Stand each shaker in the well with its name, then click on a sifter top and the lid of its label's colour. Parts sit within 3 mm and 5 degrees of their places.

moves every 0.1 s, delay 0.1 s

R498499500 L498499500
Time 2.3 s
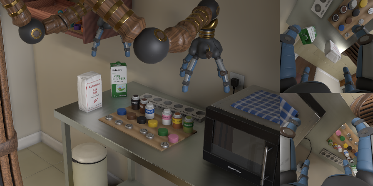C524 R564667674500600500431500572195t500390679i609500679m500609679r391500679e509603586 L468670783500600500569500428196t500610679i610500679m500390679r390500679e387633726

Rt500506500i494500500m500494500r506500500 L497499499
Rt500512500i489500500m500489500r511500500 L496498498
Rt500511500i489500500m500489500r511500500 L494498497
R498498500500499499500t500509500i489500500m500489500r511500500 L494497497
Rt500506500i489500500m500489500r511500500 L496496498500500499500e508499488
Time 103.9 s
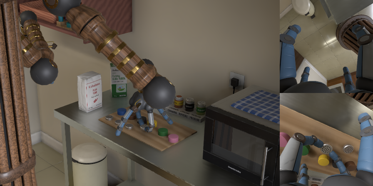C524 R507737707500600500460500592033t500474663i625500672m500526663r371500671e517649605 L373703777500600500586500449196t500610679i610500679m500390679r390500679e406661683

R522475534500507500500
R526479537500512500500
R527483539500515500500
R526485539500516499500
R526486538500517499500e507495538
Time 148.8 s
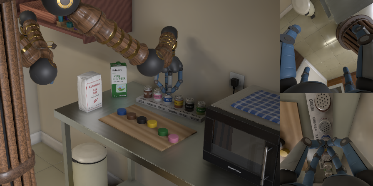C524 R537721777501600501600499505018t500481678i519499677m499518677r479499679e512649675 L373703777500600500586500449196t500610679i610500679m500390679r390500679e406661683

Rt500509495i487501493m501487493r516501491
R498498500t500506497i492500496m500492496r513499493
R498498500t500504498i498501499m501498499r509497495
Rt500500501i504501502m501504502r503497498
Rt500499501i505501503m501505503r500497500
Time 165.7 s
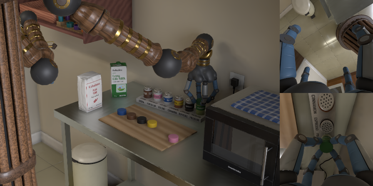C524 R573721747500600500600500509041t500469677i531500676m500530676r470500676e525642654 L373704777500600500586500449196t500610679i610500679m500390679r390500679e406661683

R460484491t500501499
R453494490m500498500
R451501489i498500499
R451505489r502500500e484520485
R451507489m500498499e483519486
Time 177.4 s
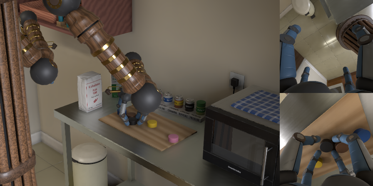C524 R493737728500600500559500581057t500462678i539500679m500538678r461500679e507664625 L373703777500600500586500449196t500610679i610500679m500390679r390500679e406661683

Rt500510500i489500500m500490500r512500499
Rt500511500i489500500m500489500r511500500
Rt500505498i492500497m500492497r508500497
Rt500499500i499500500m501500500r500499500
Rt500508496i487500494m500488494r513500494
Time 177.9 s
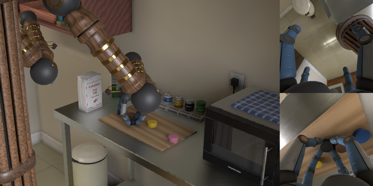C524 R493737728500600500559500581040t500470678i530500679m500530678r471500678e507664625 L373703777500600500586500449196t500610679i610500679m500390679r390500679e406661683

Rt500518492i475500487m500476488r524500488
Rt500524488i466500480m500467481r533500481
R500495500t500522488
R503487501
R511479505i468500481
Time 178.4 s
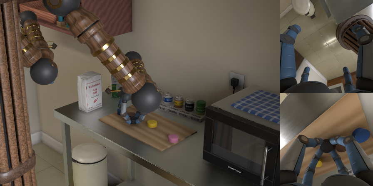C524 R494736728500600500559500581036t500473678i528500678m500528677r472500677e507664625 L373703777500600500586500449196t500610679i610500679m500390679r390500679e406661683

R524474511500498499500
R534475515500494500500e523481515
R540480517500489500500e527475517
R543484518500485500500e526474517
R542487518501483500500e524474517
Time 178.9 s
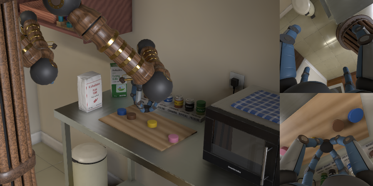C524 R511724736500600499549500587036t500473678i528500678m500528677r472500677e516655631 L373703777500600500586500449196t500610679i610500679m500390679r390500679e406661683

R539489516501483499500
R537489515500483499500
R537490516500482500500
R538490516501482500500
R540490517501483499500
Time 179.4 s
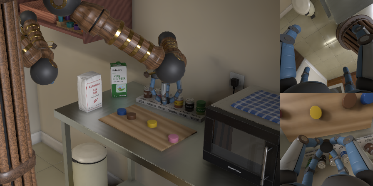C524 R531719745500600499520501598036t500473678i528500678m500528677r472500677e528642641 L373703777500600500586500449196t500610679i610500679m500390679r390500679e406661683

R542491518501483499500e513475524
R543493518501486499500e510477525
R542496517500491499500e505482528
R533501514500495499500e501489526
R520507509e498496518
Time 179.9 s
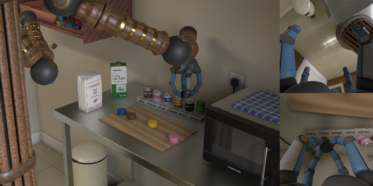C524 R557716756499600499491501600036t500473678i528500678m500528677r472500677e533629654 L373703777500600500586500449196t500610679i610500679m500390679r390500679e406661683

R509508503
hold
hold
R498499499
hold
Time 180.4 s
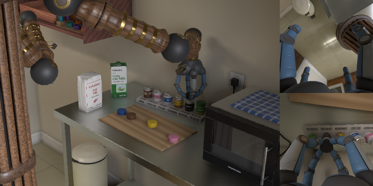C524 R562718757500600500490500600036t500473678i528500678m500528677r472500677e533628659 L373703777500600500586500449196t500610679i610500679m500390679r390500679e406661683

hold
R498503499
R498506499
R498507499
R499508499
R499509499i468499481m500469482r531501481
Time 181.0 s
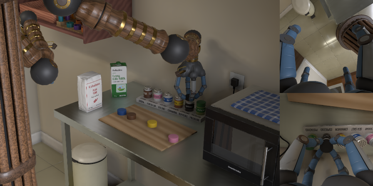C524 R561721757500600500490500600036t500473678i528500678m500528677r472500677e532630659 L373703777500600500586500449196t500610679i610500679m500390679r390500679e406661683

R498510500
R498512499
R499514499
R499516499
hold
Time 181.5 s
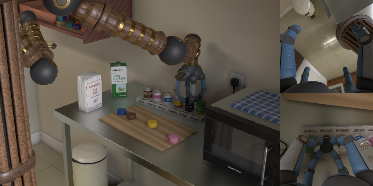C524 R561725757500600500490500600036t500473677i528500677m500528677r473500677e531632660 L372703777500600500586500449196t500610679i610500679m500390679r390500679e406661683

R499509499 L501500501
R498501499
R498500499
hold
hold
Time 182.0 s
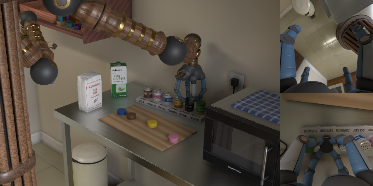C524 R562725757500600500490500600036t500473677i528500677m500528677r473500677e531632660 L373704777500600500586500449196t500610679i610500679m500390679r390500679e406661683

hold
R499500499t500516492i475500487m500476487r524500487
R499499499t500506497i491500496m500491496r509500496
Rt500499500i501500500m500501500r499500500
Rt500499500
Rt500498500i501500500m500501500r499500500
Rt500498500i502500500m500502500r498500500
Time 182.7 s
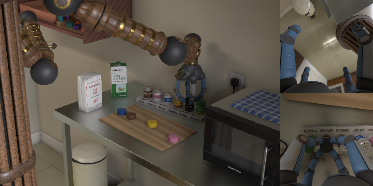C524 R561725757500600500490500600041t500470678i530500678m500531678r470500678e531632660 L373703777500600500586500449196t500610679i610500679m500390679r390500679e406661683

Rt500494500i506500500m500506500r494500500
Rt500493500i509500500m500508500r491500500
Rt500494501i507500501m500506501r493500501
Rt500496501
hold
hold
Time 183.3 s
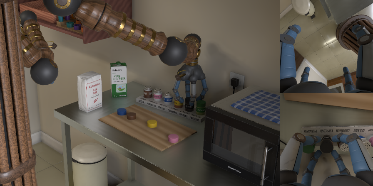C524 R561725757500600500490500600057t500462679i539500679m500538679r462500679e531632660 L373703777500600500586500449196t500610679i610500679m500390679r390500679e406661683

hold
R497490499e503494500
R494481496
R483477487
R469480478
R461489471e500509465
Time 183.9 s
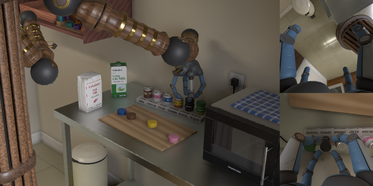C524 R557717753501600500490500600057t500462679i539500679m500538679r462500679e533630654 L373703777500600500586500449196t500610679i610500679m500390679r390500679e406661683

R457500468500500501500e497512465
R456507468
R456511468
R456513468
R457515468e488516472
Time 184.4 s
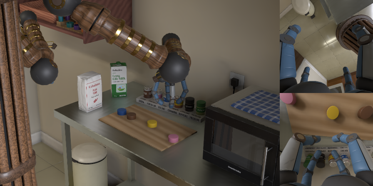C524 R534719736501600501490499600057t500462679i539500679m500538679r462500679e530638633 L373703777500600500586500449196t500610679i610500679m500390679r390500679e406661683

R460517470e488514475
R464519474e487514479
R475518482
R486516490
R494509496
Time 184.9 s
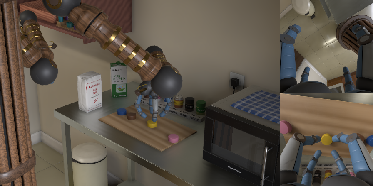C524 R516729723501600501490499600057t500462679i539500679m500538679r462500679e524646619 L373703777500600500586500449196t500610679i610500679m500390679r390500679e406661683

hold
hold
hold
R499508500
R499516500
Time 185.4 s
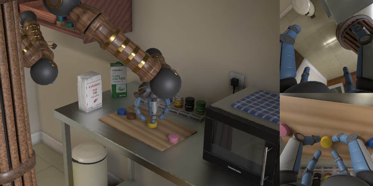C524 R516731722500600500490500600057t500462679i539500679m500538679r462500679e523647619 L373703777500600500586500449196t500610679i610500679m500390679r390500679e406661683

R499515500
R499509500
R499504500
hold
hold
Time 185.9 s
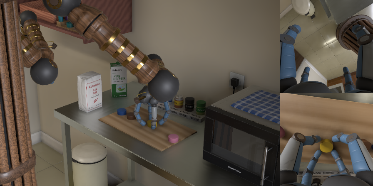C524 R516737722500600500490500600057t500462679i539500679m500538679r462500679e521649620 L373703777500600500586500449196t500610679i610500679m500390679r390500679e406661683

Rt500503500i497500500m500498500r502500500
Rt500508500i491500500m500492500r508500500
Rt500506500i494500500m500495500r505500500
Rt500506497i490500496m500490496r510500496
Rt500501500i498500500m500498500r502500500
Rt500503501i496500501m500497501r503500501
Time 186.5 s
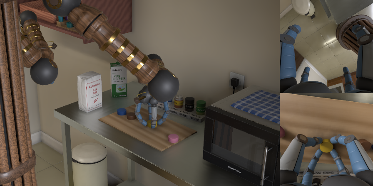C524 R516737722500600500490500600042t500469677i530500678m500531677r469500677e521649619 L373703777500600500586500449196t500610679i610500679m500390679r390500679e406661683

Rt500503499i494500498m500494498r506500498
Rt500513493i480500489m500481490r519500490
Rt500520487i469500480m500470481r530500481
Rt500520488m500471482r530500482
R499498500t500519490i471501483m499472484
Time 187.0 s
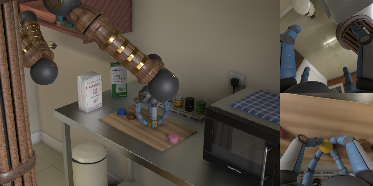C524 R516737722500600500490500600037t500472677i528499677m501528677r471501677e521649619 L373703777500600500586500449196t500610679i610500679m500390679r390500679e406661683

R501492503i471502483r528499484
R505484508
R513479518
R519477527
R524478533e514485534
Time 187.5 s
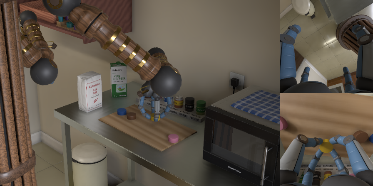C524 R520730728500600500490500600037t500472677i528499677m501528677r472501677e523647623 L373703777500600500586500449196t500610679i610500679m500390679r390500679e406661683

R527480536e514483537
R527481538e511483538
R527482538e509483539
R528483538e507483540
R528485538e505483541
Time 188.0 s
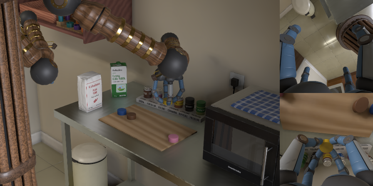C524 R536720749499600499490501600037t500472677i528499677m501528677r472500677e530638644 L373703777500600500586500449196t500610679i610500679m500390679r390500679e406661683

R527489536e502484541
R525494533e499486538
R517501523
R509506512
R503505504
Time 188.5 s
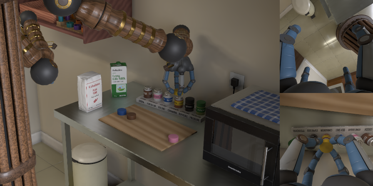C524 R549718766499600499490501600037t500472677i528499677m501528677r472500677e531630664 L373703777500600500586500449196t500610679i610500679m500390679r390500679e406661683

Ri471503483m498472484r528498484
hold
hold
R499503499
R499507499
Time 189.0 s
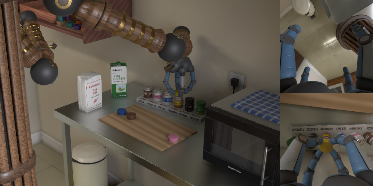C524 R549719767500600500490500600037t500472677i528499677m500528677r471500677e530631665 L373703777500600500586500449196t500610679i610500679m500390679r390500679e406661683

R498508499
R498508499
R499509499
R499510499
R499511499
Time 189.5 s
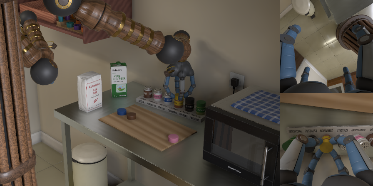C524 R549724767500600500490500600037t500472677i528500677m500528677r472500677e528633666 L373703777500600500586500449196t500610679i610500679m500390679r390500679e406661683

R499515499
R499517499i471500483m500472484r528500484
hold
R499509499
R499501498e501498500
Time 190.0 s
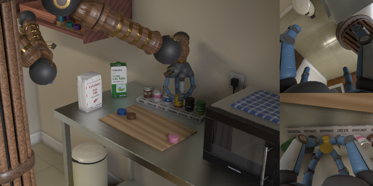C524 R549725767500600501491500600037t500472676i528499676m501528676r472500676e527634667 L372703776500600500586500449196t500610679i610500679m500390679r390500679e406661683

R499500498
hold
hold
hold
hold
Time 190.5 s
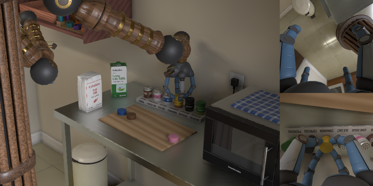C524 R549725767500600500490500600037t500472677i528499677m501528676r472501676e528633667 L373703777500600500586500449196t500610679i610500679m500390679r390500679e406661682

R499500499t500514493i477501488m499478489r521499489
Rt500505498i492500497m500492497r508500497
Rt500499500i501500500m500501500r499500500
R499500499t500499500r499500500
Rt500498500i501500500m500501500r498500500
Rt500498500i501500500m500501500r498500500
Rt500496500i503500500m499503500r496500500
hold
Rt500498500i503500499m499503499r498500500
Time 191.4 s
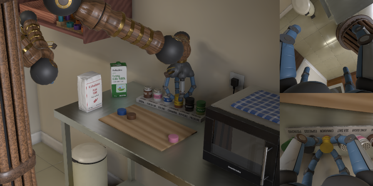C524 R549725767500600500490500600044t500468677i532499677m502532677r468501677e528633666 L373703777500600500586500449196t500610679i610500679m500390679r390500679e406661682

Rt500498500i503500500m500503500r498499500
Rt500497501i504501501m500503501r497499501
Rm499503502r496499502
Rt500497502m499503502
Rt500498501i502501501r497500501
hold
Rm500501500
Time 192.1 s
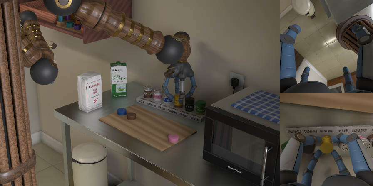C524 R549725767500600500490500600056t500462679i538500678m500538679r462500679e528633666 L373703777500600500586500449196t500610679i610500679m500390679r390500679e406661682

R498497500
R497489499
R493481499
R479477496
R464478492
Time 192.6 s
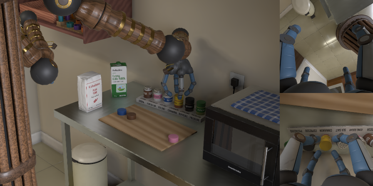C524 R547720767500600500490500600057t500462679i538500679m500538679r461500679e529632665 L373703777500600500586500449196t500610679i610500679m500390679r390500679e406661682

R453488490500501500500e500506489
R447498490499503500500e496511491
R445505490499503501500e492516494
R445508489499503501500e490518495
R446509489500503501500e488518496
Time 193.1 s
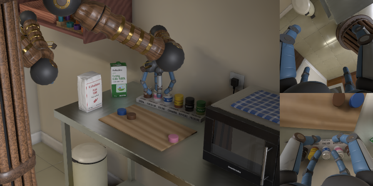C524 R520717761501600500494500600057t500462679i538500679m500538679r461500679e528637658 L373703777500600500586500449196t500610679i610500679m500390679r390500679e406661683

R446510489500503501500e487518498
R447511490500503500500
R448512490499503500500
R451515490
R456517491500501501500
